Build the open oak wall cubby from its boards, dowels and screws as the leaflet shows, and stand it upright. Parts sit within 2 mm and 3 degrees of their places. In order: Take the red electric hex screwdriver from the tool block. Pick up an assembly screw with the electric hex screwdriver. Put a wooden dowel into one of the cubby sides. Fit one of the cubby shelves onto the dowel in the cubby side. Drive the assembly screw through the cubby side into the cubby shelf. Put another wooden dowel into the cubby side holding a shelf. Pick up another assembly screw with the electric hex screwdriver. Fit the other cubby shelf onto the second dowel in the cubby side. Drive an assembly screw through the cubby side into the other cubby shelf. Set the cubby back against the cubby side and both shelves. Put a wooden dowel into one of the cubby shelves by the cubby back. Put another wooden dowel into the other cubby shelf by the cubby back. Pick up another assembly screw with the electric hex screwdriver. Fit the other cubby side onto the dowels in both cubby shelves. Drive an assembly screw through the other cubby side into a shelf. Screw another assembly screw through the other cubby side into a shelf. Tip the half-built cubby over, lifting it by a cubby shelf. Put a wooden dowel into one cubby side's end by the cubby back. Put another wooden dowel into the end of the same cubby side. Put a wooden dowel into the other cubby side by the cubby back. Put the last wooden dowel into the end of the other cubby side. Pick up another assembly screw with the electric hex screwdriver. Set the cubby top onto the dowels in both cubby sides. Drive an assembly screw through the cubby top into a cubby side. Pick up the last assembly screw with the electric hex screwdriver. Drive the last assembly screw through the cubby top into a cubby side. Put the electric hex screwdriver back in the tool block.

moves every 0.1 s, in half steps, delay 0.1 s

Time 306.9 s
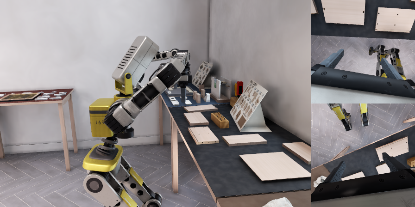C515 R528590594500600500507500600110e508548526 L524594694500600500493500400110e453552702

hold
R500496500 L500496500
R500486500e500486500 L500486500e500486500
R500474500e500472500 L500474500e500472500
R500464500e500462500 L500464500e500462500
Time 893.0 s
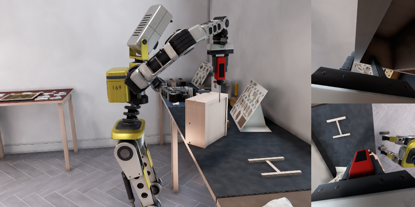C515 R570553573501600500401501484042e523515521 L576603664600500501500600499046e494597729

L545484515502498504500
L519464503503492500500
L504462511500490497500
L501478527500492497500
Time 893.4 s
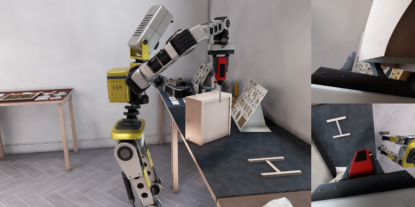C515 R570553573501600500401501484042e523516521 L583598668600501502499600499044e496592731

L503488524
hold
hold
L503500505
hold
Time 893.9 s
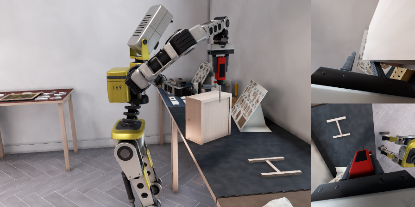C515 R570553573501600500401501484042e523516521 L583596671600501504499600499044e496590733

hold
hold
R502500501
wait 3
B497500504
B489500514
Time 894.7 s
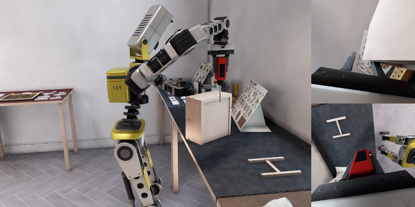C515 R570554573501600500401501484042e523516521 L583596671600501504499600499044e496590733

B477499529
R495496503 L495498503 B466499543
L493498502 B457498554
R497496503 B450497563
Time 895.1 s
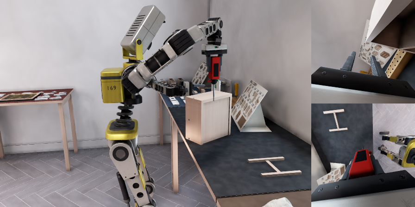C515 R563554585501600500404501474042e521516526 L565596684599500515500600499044e477590735

L497500500 B446497568
B445497570
R497498500 B447496568
B451496563
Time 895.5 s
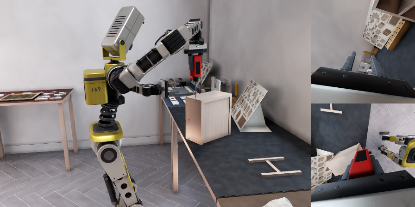C515 R542554605501600500411501454042e514516539 L524597702594500535500600499044e428589734

B458498554
B467499542
L503502500 B478499528
R504500498 B490499514
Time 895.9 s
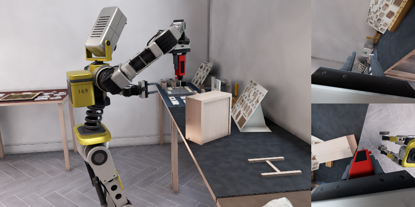C515 R524553616501600500419501441042e507516547 L492596709587500549500600499044e389589725

R505500497 L507502498 B503500508
B516501514
B528501528
L500502506 B539501542
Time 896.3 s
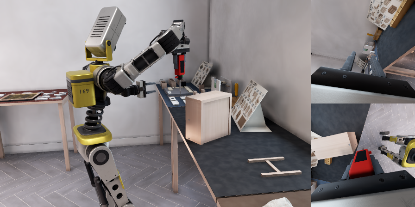C515 R527553622501600501422501437042e509516551 L490596713585500553500600500044e384590724

R502500504 B548502553
B555503561
L499502502 B560504566
B562504567
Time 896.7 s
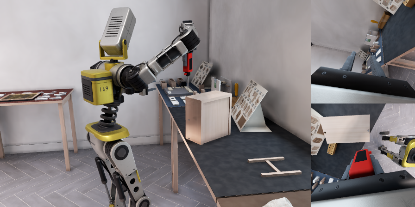C515 R541554653501600501434501425042e534516578 L489596737575500567500600499044e383590729

B560504566
B556504562
B550503554
B541502544
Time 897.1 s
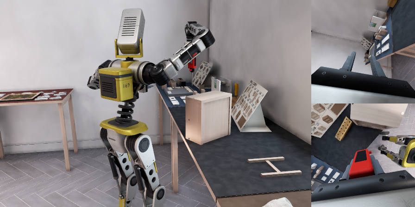C515 R551554692501600501450501413042e558516618 L483597764560500580500600499044e380590735

B530501533
L500498497 B517500520
hold
R498496493 L501496496
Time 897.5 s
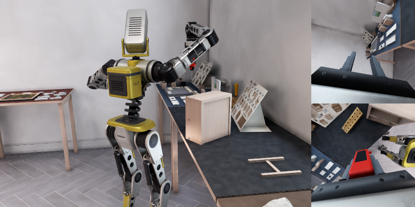C515 R552554710500600501458501409042e568516640 L479597776553501585500600499044e379590738

R500496494
hold
hold
hold
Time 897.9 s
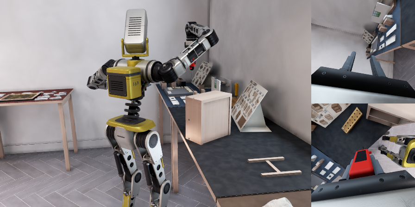C515 R552554709501600501457501410042e568516640 L479597775553500585500600499044e379590737

hold
R510508503500506500500
R522522508500514500500
R538538514500522500500
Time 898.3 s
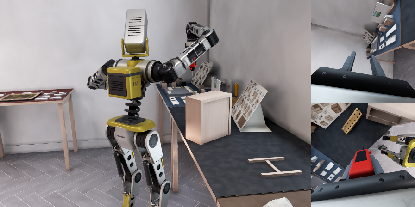C515 R554555709501600501455501411042e569516640 L479596775553500585500600499044e379590737

R550550519500530500500
R555558521500534500500
R559560524502536501500
R559562524502536501500
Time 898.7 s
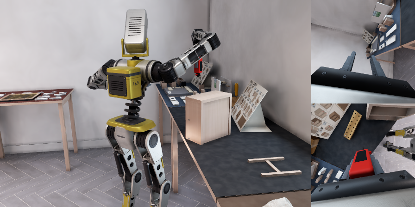C515 R565567714500600501435501424042e571521642 L479597775553500585500600499044e379590738

R559562524500536500500
R559560524498536499500
R559560524500536500500
R560560522501536498500
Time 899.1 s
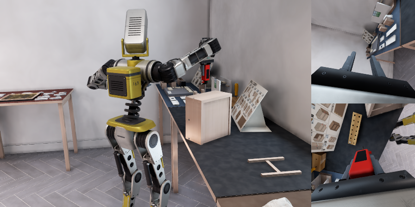C515 R578581719500600500417500445042e573528646 L479597775553500585500600499044e379590738

R560562522501536498500
R559560524500534500500
R557560523500534500500
R553556522500534500500
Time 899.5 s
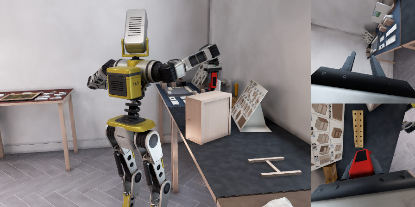C515 R591596724500600500405500469042e573536653 L479597775553500585500600499044e379590738

R548550521501530498500
R532540515501520498500
R515530507500508500500
R504514501500502500500
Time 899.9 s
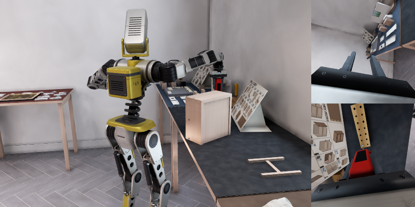C515 R600607728500600500401500488042e571545661 L479597775553500585500600499044e379590738

R500502500
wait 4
R498496499
hold
hold
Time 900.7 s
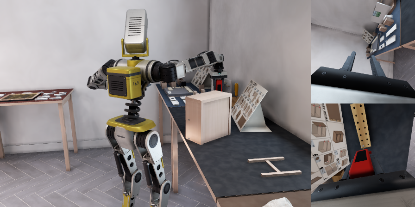C515 R600608728500600500401500488042e571547662 L479597775553500585500600499044e379590738

hold
R498504499
R498512499
R498516499
R500514497
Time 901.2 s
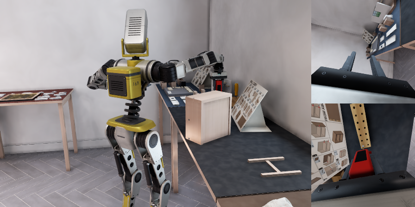C515 R600609728500600501401500488042e571547661 L479597775553500585500600499044e379590738

R501512498
R500510500
R499506502
hold
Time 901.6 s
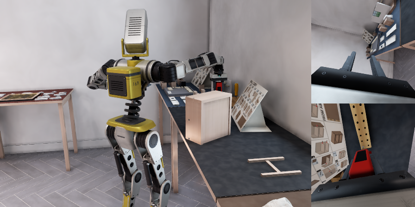C515 R600612727500600501401500488042e572548661 L479596775553500585500600499044e379590738

hold
hold
hold
hold
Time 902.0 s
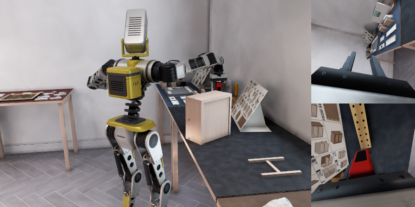C515 R600613728500600501401500488042e572549661 L479597775553500585500600499044e379590737

hold
hold
hold
hold
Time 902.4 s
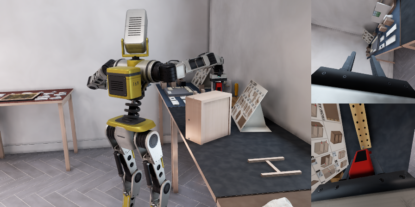C515 R600613727500600500401500488042e572549661 L479597775553500585500600499044e379590738

hold
R500486500
R500470500
R500450500
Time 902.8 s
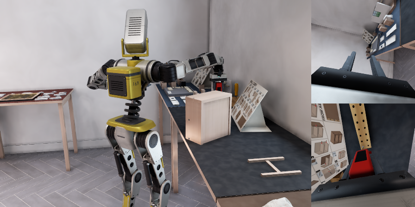C515 R600612727500600500401500488042e572548661 L479597775553500585500600499044e379590738

R500442500
R500448500
R499462502
R499480502
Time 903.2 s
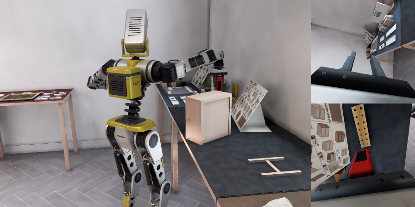C515 R600601727500600500401500488042e571544661 L479596775553500585500600499044e379590738

hold
R500498500
hold
R500496497
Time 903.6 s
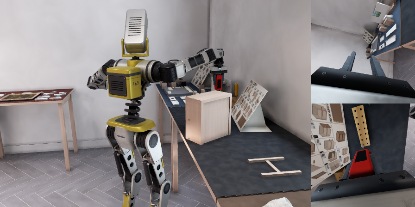C515 R600599727500600500401500488042e570543662 L479597775553500585500600499044e379590738

R507490485
R520480470
R533468449
R543458432
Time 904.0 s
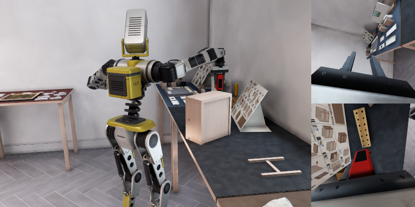C515 R602597724500600500401500488042e572541658 L479597775553500585500600499044e379590738

R549452421
R552450421e515472439
R552450421
R551448420
